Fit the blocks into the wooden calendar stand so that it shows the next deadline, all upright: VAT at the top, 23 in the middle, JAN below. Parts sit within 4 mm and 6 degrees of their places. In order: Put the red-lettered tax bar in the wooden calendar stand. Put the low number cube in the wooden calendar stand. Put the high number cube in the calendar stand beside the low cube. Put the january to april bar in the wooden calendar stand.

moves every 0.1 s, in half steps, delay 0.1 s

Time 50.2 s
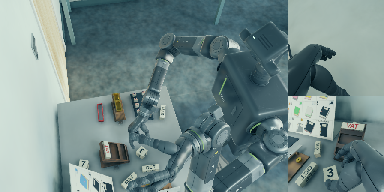C555 R504818403529571436409499458037t515511624i515583625m506544574r490540566l478539559e538761514 L497650315401489502501508600096t515512623i521394624m504394625r487393622l472396602e548731311

R495494497500472500500
R495494497500476500500
R497494495501480498500
R494496500501482498500
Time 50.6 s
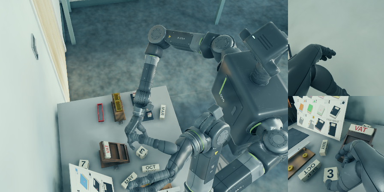C555 R503817402539570441417499444037t515511624i515583625m506544574r490540566l478539559e522742507 L497650315401489502501508600096t515512623i521394624m504394625r487393622l472396602e548731311

R493496502502482501500e437396421
R493496502502478501500e456424426
R496496499502474499500
R494494498502470499500
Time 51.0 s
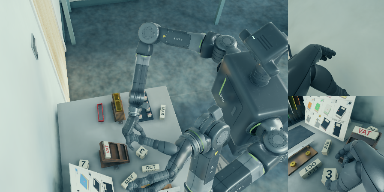C555 R501816402547571447426499433037t515511624i515583625m506544574r490540566l478539559e512726493 L497650314401489502501508600096t515512623i521394624m504394625r487393622l472396602e548731311

R497494497500474500500e482472443
R496494499500478500500e492490469
R500498500501484498500e497502487
R500496500501488498500
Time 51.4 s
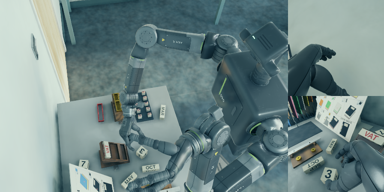C555 R500815402555571455437500422037t515511624i515583625m506544574r490540566l478539559e510722485 L497650314401489502501508600096t515512623i521394624m504394625r487393622l472396602e548731311

R502498501500494500500
hold
hold
hold
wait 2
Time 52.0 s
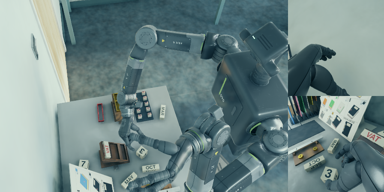C555 R500815402556571457439500421037t515511624i515583625m506544574r490540566l478539559e510722484 L497650314401489502501508600096t515512623i521394624m504394625r487393622l472396602e548731311

hold
R502498499
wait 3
R511516497e501520502
R519534491e504542507
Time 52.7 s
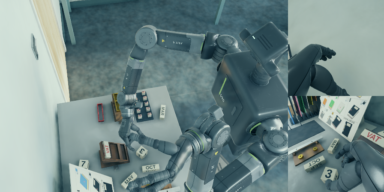C555 R500815402556571457439500421037t515511624i515583625m506544574r490540566l478539559e510722484 L497650314401489502501508600096t515512623i521394624m504394625r487393622l472396602e548731311

R524548488e506558508
R522544487e508556508
R520536489e507546504
R515528492e506536500
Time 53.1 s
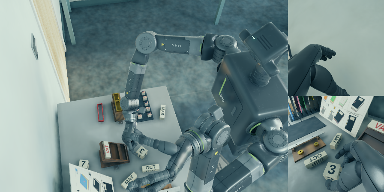C555 R505825399556570457439500421037t515511624i515583625m506544574r490540566l478539559e511733485 L497650314401489502501508600096t515512623i521394624m504394625r487393622l472396602e548731311

R510520492502500501500e506526502
R508514494e504522499
R505508497e503514503
Re501504502
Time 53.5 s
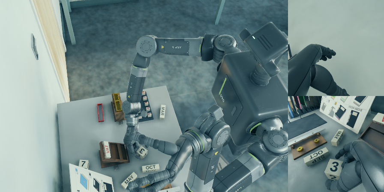C555 R506828398556571458439501420037t515511624i515583625m506544574r490540566l478539559e512737485 L497650314401489502501508600096t515512623i521394624m504394625r487393622l472396602e548731311

hold
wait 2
Rt500505500i500495500
hold
Rt500505500i500495500
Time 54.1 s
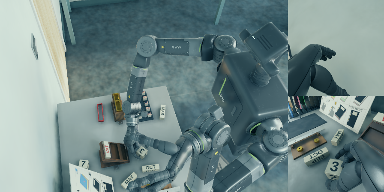C555 R506829398556571458439501421034t515513624i515580625m506544574r490540566l478539559e512738486 L497650314401489502501508600096t515512623i521394624m504394625r487393622l472396602e548731311

Rt500504500i500495500
Rt500503500i500495500
Rt500503500i500496500
Rt500503500i500496500
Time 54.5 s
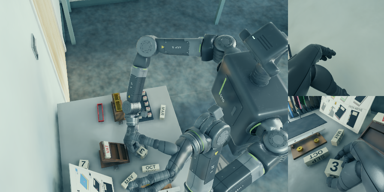C555 R506829398556571458439501421026t515518624i515574625m506544574r490540566l478539559e512738486 L497650314401489502501508600096t515512623i521394624m504394625r487393622l472396602e548731311

Rt500504500i500496500
Rt500504500i500496500
Rt500502500i500498500
Rt501508499i501491499m500500498r500500498l500500499
Rt501515497i502485496m500500497r500500497l501500497
Rt501517497i502484496m500500497
Rt501518496i502483495m500500497r500500497l501501497
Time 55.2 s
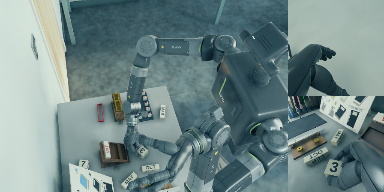C555 R506829398556571458439501421021t515521624i516570625m506544572r490540564l479539557e512738486 L497650314401489502501508600096t515512623i521394624m504394625r487393622l472396602e548731311

Ri502483496m500500497r500500497
Rm500500497l500500498
Rm500500497r500500497l500500498
R502496501
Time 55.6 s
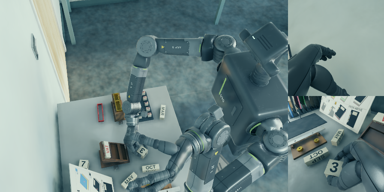C555 R506829398556571458439501421021t515521624i516571625m506544568r490540561l479540555e512738486 L497650314401489502501508600096t515512623i521394624m504394625r487393622l472396602e548731311

R499480504m500500497r500501497l500501498
R494462507498502501500
R487446509494508507500t502518496m500500497r500501498l500501498
R483442510490514514500
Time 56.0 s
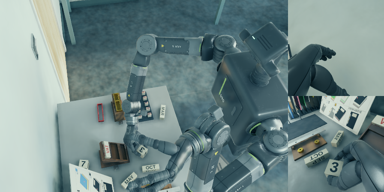C555 R505824399555571456439500421021t515521624i516571625m507544565r490541558l479541552e512734489 L497650314401489502501508600096t515512623i521394624m504394625r487393622l472396602e548731311

R481452507487518519500
R481468507485522523500m500501499r499501499l500501499
R482480505483524524500
R480480505483526524500
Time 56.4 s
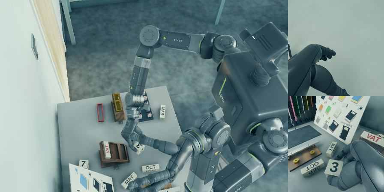C555 R501816400540573444430485430021t515521624i516571625m507544563r490541556l478542551e520741504 L497650315401489502501508600096t515512623i521394624m504394625r487393622l472396602e548731311

R480480505483526524500r500502499
R479480507483526526500
R479480507483526526500
R479480507483526526500
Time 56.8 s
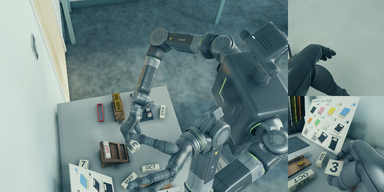C555 R496813400520571433424468443021t515521624i516571625m506545563r490543556l478542551e532756512 L497650315401489502501508600096t515512623i521394624m504394625r487393622l472396602e548731311

R481478503483526526500
R479480502483526526500
R479482502483526524500
R479482502483526524500
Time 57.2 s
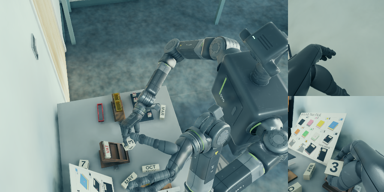C555 R491809401493564423424447463021t515521624i516571625m506545563r490543555l478542551e555780511 L497650315401489502501508600096t515512623i521394624m504394625r487393622l472396602e548731311

R482484504484524522500
R483490502487520519500
R482498499490516516500
R480506497492512512500
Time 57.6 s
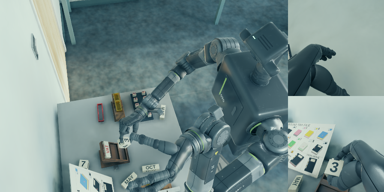C555 R486807401473554420428434479021t515521624i516571625m506545563r490543555l478542551e568791502 L497650314401489502501508600096t515512623i521394624m504394625r487393622l472396602e548731311

R482514497
R486518496497504503500
R490510497
hold
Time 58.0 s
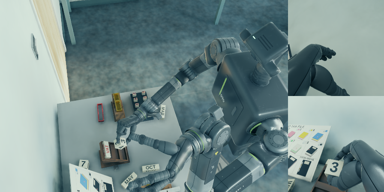C555 R482810401467551420430430485021t515521624i516571625m506545563r490543555l478542551e569794497 L497650314401489502501508600096t515512623i521394624m504394625r487393622l472396602e548731311

hold
hold
R496506499
R490514497
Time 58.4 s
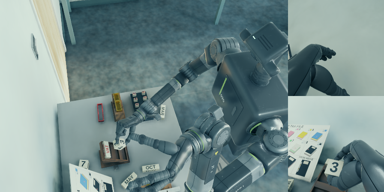C555 R482810401467550420430430485021t515521624i516571625m506545563r490543555l478542551e569794496 L497650314401489502501508600096t515512623i521394624m504394625r487393622l472396602e548731311

R486518496
R488514497501500498500t503518496
R492512498
R496510499
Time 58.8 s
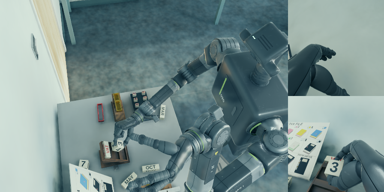C555 R479814400468551420429431485022t516521624i516570625m506545563r490543555l478542551e566794495 L497650314401489502501508600096t515512623i521394624m504394625r487393622l472396602e548731311

R502508501500502500500
R505506503501502498500
R503504505501500490500
R495502503503500482500
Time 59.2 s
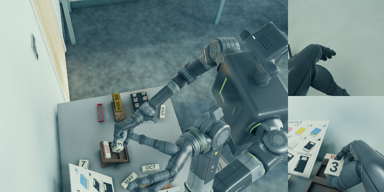C555 R479815400468551420428432485021t515522624i516571626m506545563r490543555l478542551e566794494 L497650314401489502501508600096t515512623i521394624m504394625r487393622l472396602e548731311

R491502502506500479500
R491500502506500479500
R493500504504500486500
R492502506
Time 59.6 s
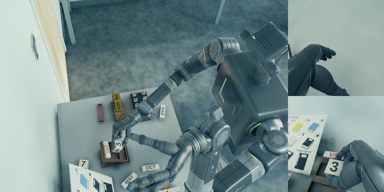C555 R477816400475557422420443483021t516522624i516571626m506545563r490543555l478542551e562791497 L497650314401489502501508600096t515512623i521394624m504394625r487393622l472396602e548731311

R495502505
R496502501
hold
hold
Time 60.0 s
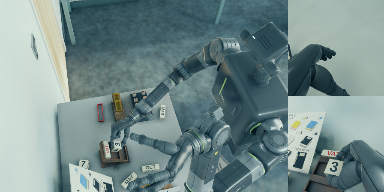C555 R476817401475558422420443483021t516522624i516571626m506545563r490543555l478542551e561791497 L497650314401489502501508600096t515512623i521394624m504394625r487393622l472396602e548731311

hold
Rt501513498i501486497
Rt500504499i500495499
Rt500499500i500501500
Rt500499500i500502500
Rt500499500i500502500
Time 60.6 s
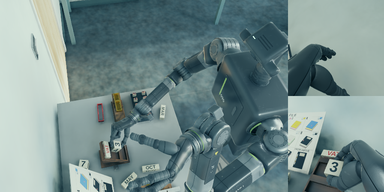C555 R476816401475558422420443483024t516520624i516573626m506545563r490543555l478542551e561791497 L497650314401489502501508600096t515512623i521394624m504394625r487393622l472396602e548731311

Rt500498500i500502500
R502498501t500495500i500505500m500500502r500499501l500499501
Rt500491500i500509500m500499506r500499502l501497503
Rt500493500m500500506r500498506l501498505
Rm500500506r500499504l500499503
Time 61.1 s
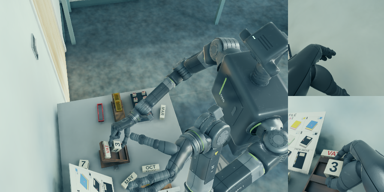C555 R476817401475558422420443483036t516512624i516581626m506544568r490542558l478540553e561791497 L497650314401489502501508600096t515512623i521394624m504394625r487393622l472396602e548731311

Rt499499500m500500505r500499507l500501504
Ri499502500m500499504r500499505l501499504
R501496502m500499503l501499504
R508484508r500500502
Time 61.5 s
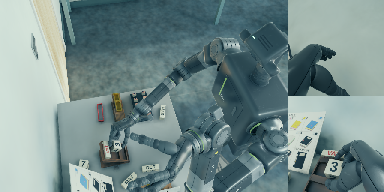C555 R476816401475558422420443483037t515511624i515582626m506543573r490540565l479539558e561791497 L497650314401489502501508600096t515512623i521394624m504394625r487393622l472396602e548731311

R514470516501500498500r500500501
R511448522503502495500
R499434518505506489500
R468434502510512480500
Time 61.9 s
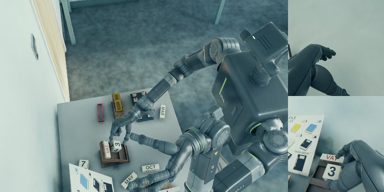C555 R477808404476560424417446484037t515511624i515583626m506543574r490540566l479539559e561788502 L497650315401489502501508600096t515512623i521394624m504394625r487393622l472396602e548731311

R441446482514516473500i500499500
R421462470517516469500
R418476467519516468500
R420488468519518468500
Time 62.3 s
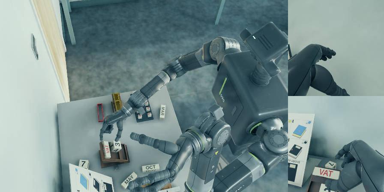C555 R464801400481571433407465488037t515511624i515583626m506543574r490540566l479539559e547784495 L497650314401489502501508600096t515512623i521394624m504394625r487393622l472396602e548731311

R422496468517518469500
R423504469517518469500
R423512471517518469500
R429524472516516473500
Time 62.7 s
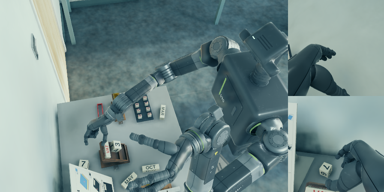C555 R451802395489580441401484496037t515511624i515583626m506543574r490540566l479539559e536780483 L497650314401489502501508600096t515512623i521394624m504394625r487393622l472396602e548731311

R438534475515514477500
R456540480511510482500
R472538482507508489500
R487534488503504495500
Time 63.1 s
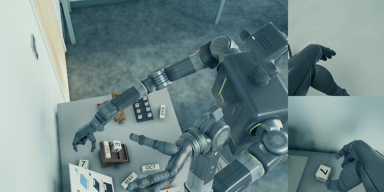C555 R439810390498586449400500504037t515511624i515583626m506543574r490540566l479539559e526772465 L497650314401489502501508600096t515512623i521394624m504394625r487393622l472396602e548731311

R496526491
R501516496
hold
hold
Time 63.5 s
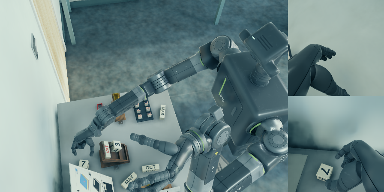C555 R438814388498587450400501504037t515511624i515583626m506543574r490540566l479539559e526771462 L497650314401489502501508600096t515512623i521394624m504394625r487393622l472396602e548731311

hold
R501518498502502501500
R498538491501502502500
R500550485
R500546485499502502500
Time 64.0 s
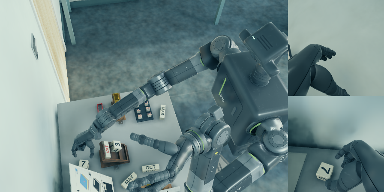C555 R438819387497587450400500505037t515511624i515583626m506543574r490540566l479539559e526772460 L497650314401489502501508600096t515512623i521394624m504394625r487393622l472396602e548731311

R501538488
R500528492
R500520494
R501514496
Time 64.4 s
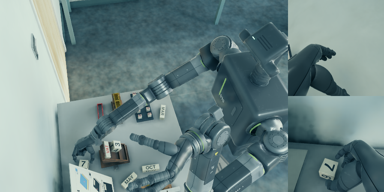C555 R437827384497587450400499506037t515511624i515583626m506543574r490540566l479539559e527771453 L497650314401489502501508600096t515512623i521394624m504394625r487393622l472396602e548731311

R502508499
R502500501
hold
hold
hold
